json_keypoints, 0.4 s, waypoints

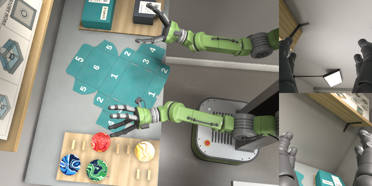R 644 -130 357, 94 0 35, -19 -85 50, 126, tips 18 -74 147, 18 74 147, -18 74 147, -18 -74 147. L 712 279 291, 93 34 15, 5 29 -96, 126, tips 18 74 147, 18 -74 147, -18 -74 147, -18 74 147. Base. Camera 572 504 1287, 5 -34 -94, -99 -14 0
{"right": {"points": [531.7, -129.2, 314.8, 657.9, -67.7, 320.6, 630.3, -191.6, 392.9], "thumb": [18.4, -73.9, 146.6], "index": [18.4, 73.7, 146.7], "middle": [-18.4, 73.7, 146.7], "ring": [-18.4, -73.8, 146.7]}, "left": {"points": [601.0, 238.3, 272.1, 716.1, 300.4, 220.7, 708.6, 258.1, 360.3], "thumb": [18.4, 74.0, 146.6], "index": [18.4, -74.1, 146.5], "middle": [-18.4, -74.1, 146.5], "ring": [-18.4, 74.0, 146.6]}, "base": [0.0, 0.0, 0.000]}

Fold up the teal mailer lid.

{"right": {"points": [539.2, -94.9, 289.4, 661.4, -37.8, 249.8, 644.1, -95.5, 382.9], "thumb": [18.4, -73.8, 146.7], "index": [18.4, 73.6, 146.7], "middle": [-18.4, 73.6, 146.7], "ring": [-18.4, -73.6, 146.7]}, "left": {"points": [627.2, 213.1, 266.4, 753.8, 266.1, 236.0, 735.6, 170.3, 344.8], "ring": [-18.4, 74.1, 146.5]}, "base": [0.1, -0.5, 0.000]}
